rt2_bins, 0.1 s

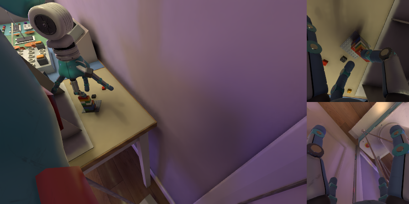R 121 -223 670, -1 0 -100, 0 100 0, 126, tips 0 -73 123, 72 0 123, 0 72 123, -72 0 123. L 194 474 891, -2 -3 -100, -59 -81 3, 20, tips 0 16 120, 90 0 114, 0 -18 123, -96 0 108. Base. Head 47 45. Camera 129 57 1188, 48 52 -70, 73 -68 0

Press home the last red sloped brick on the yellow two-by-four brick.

0 128 128 128 128 128 128 0 128 128 128 128 128 128 128 128 128 128 128 128 128 128 128 128 128 128 205 128 129 129 128 128 128 128 128 128 128 128 128 128 128 128 128 128
